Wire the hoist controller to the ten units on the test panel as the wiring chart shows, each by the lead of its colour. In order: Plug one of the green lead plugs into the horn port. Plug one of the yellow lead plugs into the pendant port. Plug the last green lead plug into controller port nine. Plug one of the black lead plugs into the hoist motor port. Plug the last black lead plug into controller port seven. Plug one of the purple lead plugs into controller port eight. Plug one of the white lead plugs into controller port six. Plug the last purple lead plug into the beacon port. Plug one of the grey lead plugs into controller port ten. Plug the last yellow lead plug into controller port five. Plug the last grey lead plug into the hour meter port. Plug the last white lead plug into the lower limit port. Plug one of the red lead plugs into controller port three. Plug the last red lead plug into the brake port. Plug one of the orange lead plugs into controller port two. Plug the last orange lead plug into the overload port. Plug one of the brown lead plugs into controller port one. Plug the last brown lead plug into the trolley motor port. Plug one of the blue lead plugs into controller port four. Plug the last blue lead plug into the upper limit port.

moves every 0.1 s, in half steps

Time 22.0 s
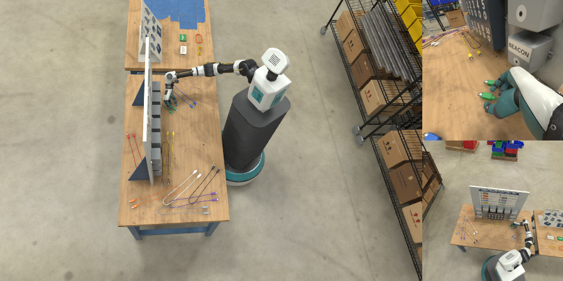C562 R486986570552572454434500425016t515525624i515568625m506544574r490540566l478539560e551925616

R511504491
R508502494
hold
hold
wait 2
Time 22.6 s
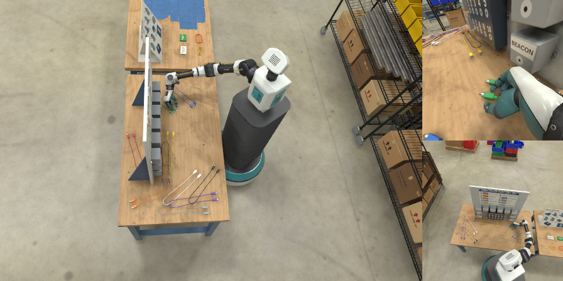C562 R487987569553572454434500425016t515525624i515568625m506544574r490540566l478539560e552926616

R501498498
R501502498
R503504497500498503500
R504504498
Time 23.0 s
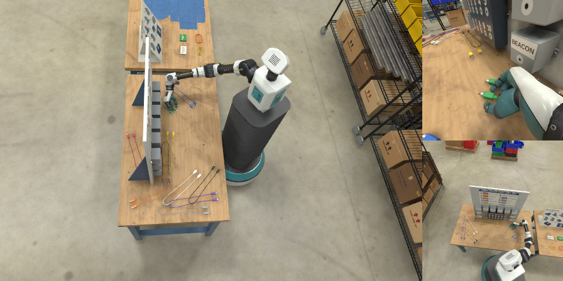C562 R487988569552572455435499424016t516525624i515568625m506544574r490540566l478539560e551927615

R503504500
R504496498
R504494498t498500500
hold
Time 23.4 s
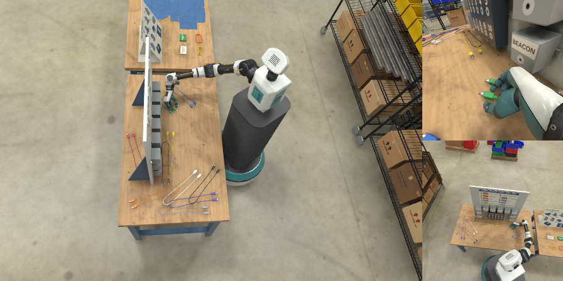C562 R487988569552572455435499424016t516525624i515568625m506544574r490540566l478539560e551927615

hold
R503496500
hold
Rt499505500i500495500
hold
R503496500t499505500i500495500
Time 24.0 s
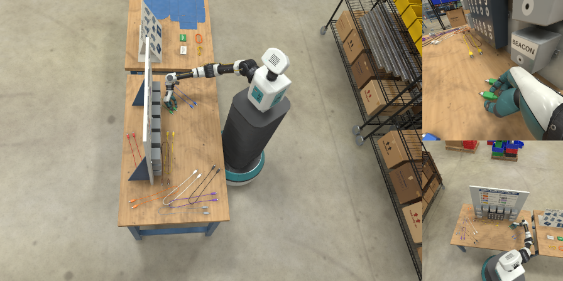C562 R487988569552572455435499424010t515529625i515564625m506544574r490540566l478539560e551927615

Rt499505500i500495500
Rt500504500i501495500
Rt500505500i501495500
Rt500503500i500498500
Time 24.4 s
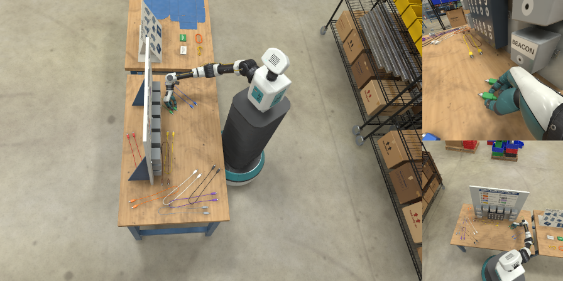C562 R487988569552572455435499424005t516532625i516560626m506544574r490540566l478539560e551926615

Rt500505498i500495498
Rt500509497i501491497m500500497r500500497l501500498
Rt501510496i502490496
Rt500506498i501494498m500500497r500500497l501500497
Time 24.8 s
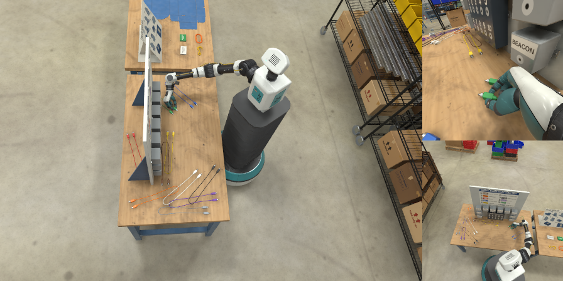C562 R487988569552572455435499424003t515533624i516559625m506544572r490540563l479539558e551927615

Rm500500497r500500497
Rm500500497r500500497l500500498
Rm500500497r500500497l500500498
hold
Rm500500497r500501498l500501498
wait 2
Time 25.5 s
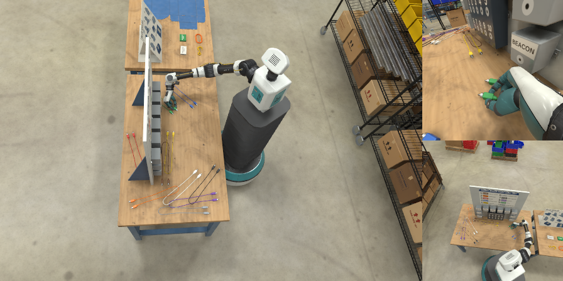C562 R487988569552572455435499424004t515533624i516559625m507544566r490541559l478540553e551927615

Rr499502499l500501499
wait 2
R503468500
R503442500501502498500
R515440497511504491500
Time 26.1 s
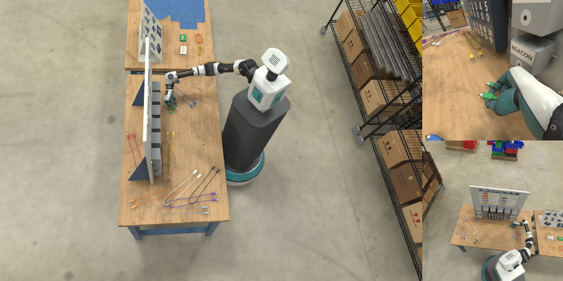C562 R487983569552572455434500424004t515533624i516559625m507544566r490542558l478541553e552925620

R530458489517508483500t501508498i501493498m500500499
R536474483523514480500t501509498i501492498m500501498r500500499l500500499
R535484480528520479500t502510497i502490497
R528490479530524484500t502511497i502488496m500501498r500501498
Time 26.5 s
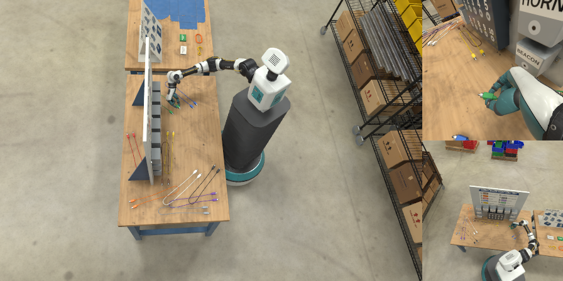C562 R493977567558572461429521432004t515534624i516559625m507545564r490542557l478541552e557922628

R520490477529528488500t502513496i502487495l501500499
R510492477528530492500i502486495
R504492477527534497500i502487495
R497488479526540501500
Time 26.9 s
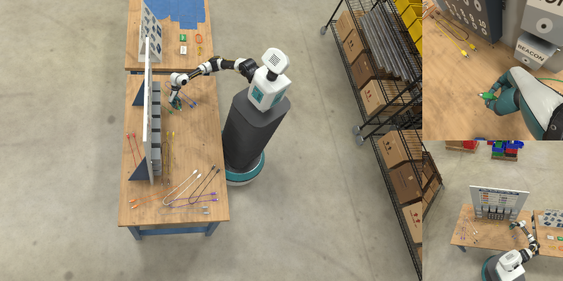C562 R495976563554576464419537455003t516534624i516558625m507545563r490543556l478541551e560924630

R491486479527544505500
R489484482523546510500
R486482485521548513500
R487480491518548516500
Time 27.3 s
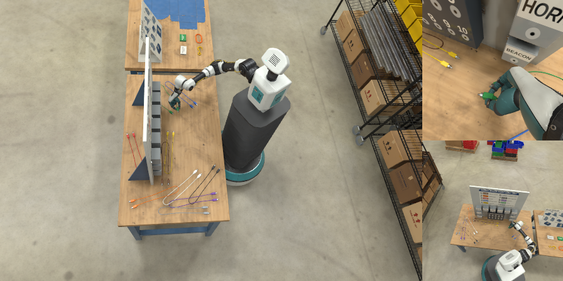C562 R492973559537585463407537491003t516534624i516558625m507545563r490543556l478541551e565931626

R487476494517548517500
R487474497513550519500
R487472500511550520500
R489472504509550521500
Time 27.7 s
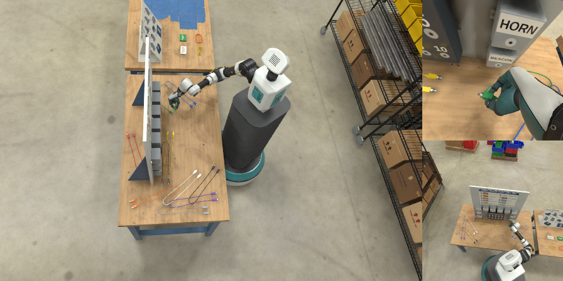C562 R488969559511592462407523528003t516534624i516558625m507545563r490543556l478541551e570940616

R490472505509550521500
R492470506507550522500
R492470506507548522500
R495468506507548522500
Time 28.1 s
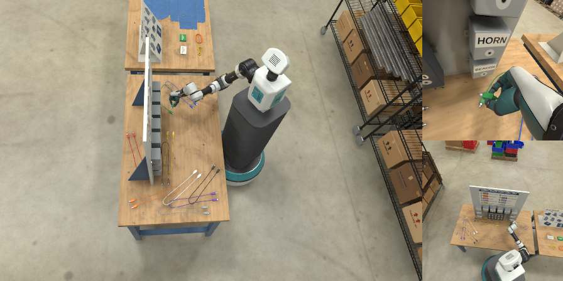C562 R485963561484593467421507560003t516534624i516558625m507545563r490543556l478541551e575948602

R498466506508548525500
R502466504508546525500
R505466504506548526500
R507466504508548528500
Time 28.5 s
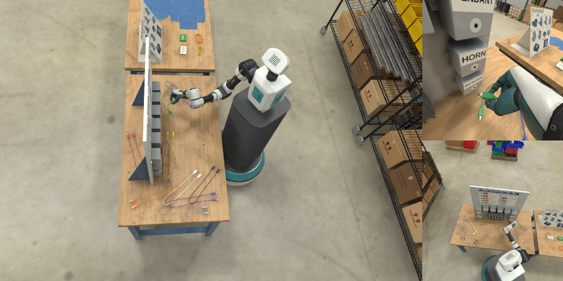C562 R484956563458589482446492584003t516534624i516558625m507545563r490543556l478541551e579952586

R509466502508546531500
R514468499508542531500
R514468496507540532500
R504478495506534529500
